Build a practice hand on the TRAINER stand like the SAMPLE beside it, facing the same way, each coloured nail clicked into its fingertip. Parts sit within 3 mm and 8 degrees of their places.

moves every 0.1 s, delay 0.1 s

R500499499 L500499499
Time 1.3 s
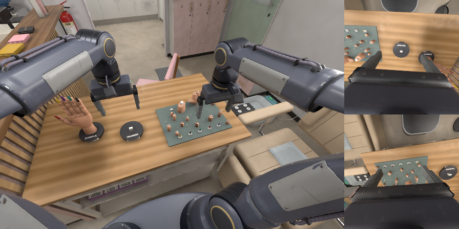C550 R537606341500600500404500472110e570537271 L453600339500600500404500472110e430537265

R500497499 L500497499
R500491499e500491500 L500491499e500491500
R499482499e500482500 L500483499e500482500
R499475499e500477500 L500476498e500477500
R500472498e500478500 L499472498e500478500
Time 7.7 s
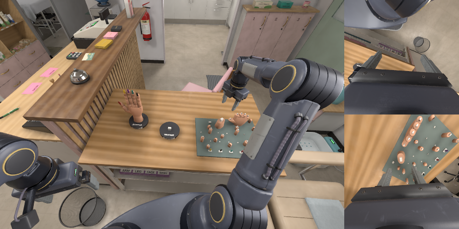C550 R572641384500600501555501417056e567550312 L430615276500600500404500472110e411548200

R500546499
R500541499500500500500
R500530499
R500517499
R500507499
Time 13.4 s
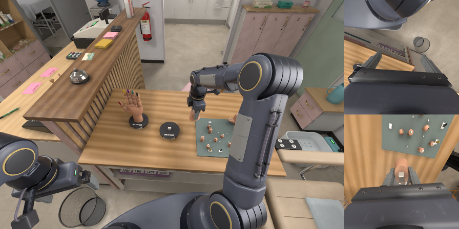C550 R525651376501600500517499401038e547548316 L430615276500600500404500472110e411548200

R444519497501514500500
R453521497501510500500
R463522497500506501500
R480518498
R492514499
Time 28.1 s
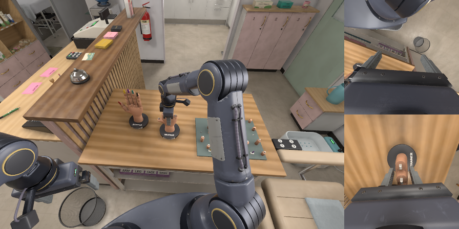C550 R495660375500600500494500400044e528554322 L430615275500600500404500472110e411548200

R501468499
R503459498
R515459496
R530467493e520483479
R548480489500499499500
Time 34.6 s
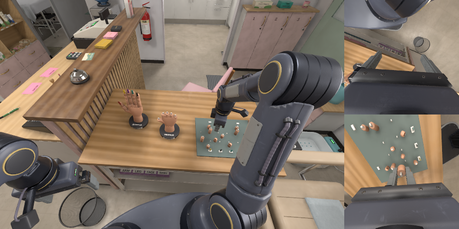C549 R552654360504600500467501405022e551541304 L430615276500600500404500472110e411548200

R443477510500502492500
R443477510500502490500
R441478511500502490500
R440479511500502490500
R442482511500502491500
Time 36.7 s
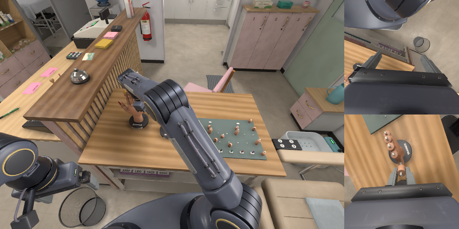C550 R476647376538593498463513408022e495566316 L430615275500600500404500472110e411548200

R503499500
hold
hold
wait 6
R501499498
hold
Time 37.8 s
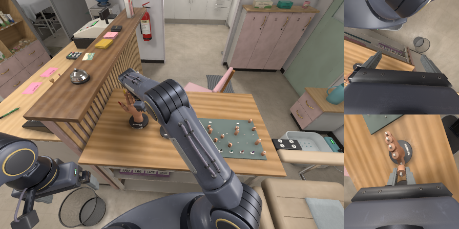C550 R476647376538593498463513408022e495566316 L430615275500600500404500472110e411548200

hold
hold
hold
hold
R501500499
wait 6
R503504500
R506509500
R508514500
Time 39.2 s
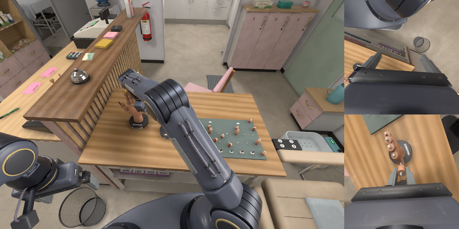C550 R477648376538593498463513408022e495566316 L430615275500600500404500472110e411548200

R508516499
R507514499
R505510499
R503505499
R502501499500499500500
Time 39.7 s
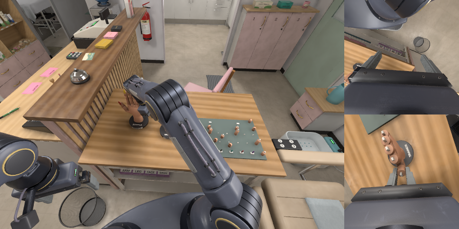C550 R480655376538593498463513408022e496567317 L430615275500600500404500472110e411548200

hold
hold
R502500499500500500512
hold
hold
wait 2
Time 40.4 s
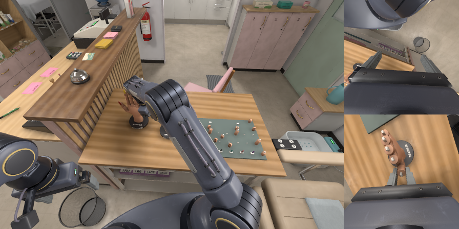C550 R480656376538592499464513408024e496567317 L430616275500600500404500472110e411548200

R501500500
hold
hold
hold
R498491499
R495481499
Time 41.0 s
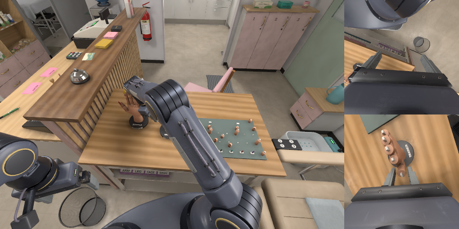C550 R480656376538592498464513408034e496567317 L430615275500600500404500472110e411548200

R495467498500498502500
R501458496500497503496
R521461490500495504500
R541471485500494506500
R555486483500493509500
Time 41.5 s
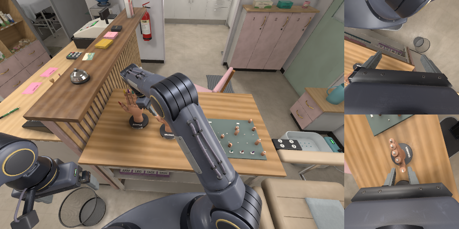C550 R482640374535594500468512406030e502558312 L430616275500600500404500472110e411548200

R561499482499492511500
R562510482499491512500
R561517482498491512500
R560523482498492511500e548490491
R558528483498492510500e541495495
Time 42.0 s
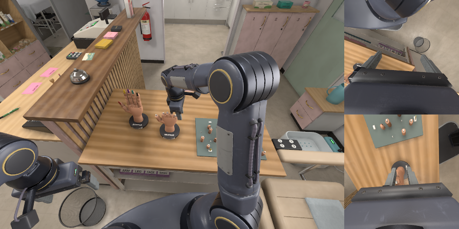C549 R512640365515599503481505402030e532541304 L430615276500600500404500472110e411548200

R553534484498492509500e534501503
R546539486498493507500
R537542489499495504500
R523538494
R511529496500499500500
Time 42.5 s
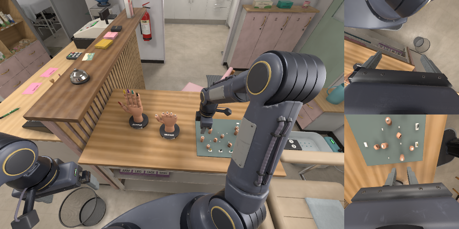C549 R538660358500600500493500400030e548542307 L430616276500600500404500472110e411548200

R504518498
R501508499
R500502499
hold
hold
hold
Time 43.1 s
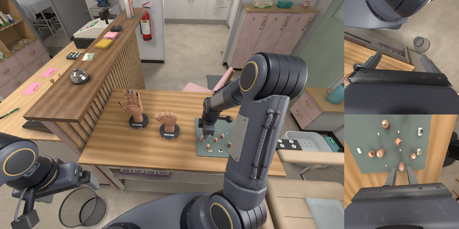C550 R541669357500600500494500400030e548546313 L430616276500600500404500472110e411548200

hold
R500499500
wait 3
R500505499
R500510499500499500500
R500517499
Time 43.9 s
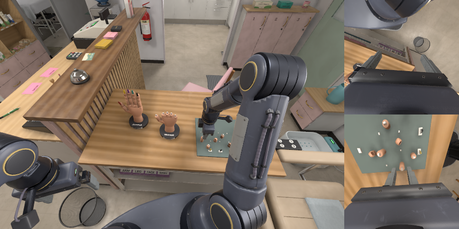C549 R541670357500600500494500400030e548546313 L430616276500600500404500472110e411548200

R500521499500499500500
R500518499
R500511499
R500505499
hold
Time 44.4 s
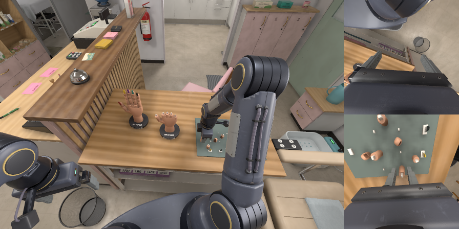C550 R541678357500600500495500400030e547551319 L430616276500600500404500472110e411548200

hold
R501499499500500500471
hold
hold
R500499499
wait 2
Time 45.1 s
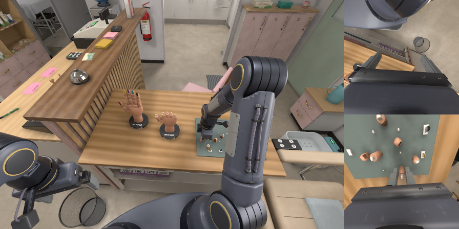C550 R541679357500600500495500400020e547551320 L430616276500600500404500472110e411548200

hold
hold
R500492500
R497483500
R488470503
R477460507
